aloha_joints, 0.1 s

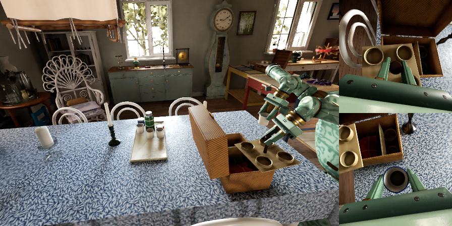R joints 151 50 -109 131 119 -92 103, 493 -189 249, 50 2 -86, 6 -100 1, 57. L joints 129 22 -96 97 99 -86 93, 639 36 255, 63 -13 -76, -21 -98 0, 27. Torso joints 176. Base. Camera 1109 563 683, -8 -89 -44, -99 11 -3
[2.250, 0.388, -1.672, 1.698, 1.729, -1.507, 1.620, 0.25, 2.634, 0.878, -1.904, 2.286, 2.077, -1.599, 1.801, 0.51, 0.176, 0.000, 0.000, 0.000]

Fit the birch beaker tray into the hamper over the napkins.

[2.201, 0.332, -1.655, 1.598, 1.688, -1.459, 1.539, 0.00, 2.634, 0.879, -1.903, 2.286, 2.077, -1.599, 1.800, 0.46, 0.176, 0.000, 0.000, 0.000]
